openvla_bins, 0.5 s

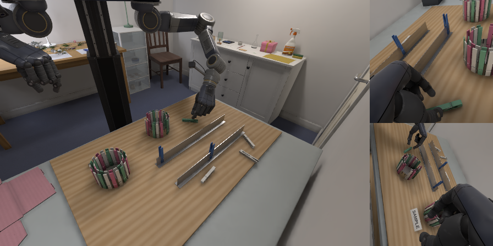R -377 -96 461, -4 79 62, 100 -1 7, 14, tips 15 26 124, 15 68 125, 7 44 74, -10 41 66, -21 39 59. L 38 -38 737, -42 74 52, -3 -58 81, 10, tips 15 -29 125, 15 -65 125, 7 -44 74, -10 -40 66, -21 -39 59. Base. Camera 473, 4 -79 -61

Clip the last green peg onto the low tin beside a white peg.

128 128 128 128 128 128 39 128 128 128 128 128 128 128 128 128 128 128 128 128 128 128 131 125 125 127 110 151 27 128 128 128 128 128 128 128 128 128 128 128 128 128 128 128 128 128 128
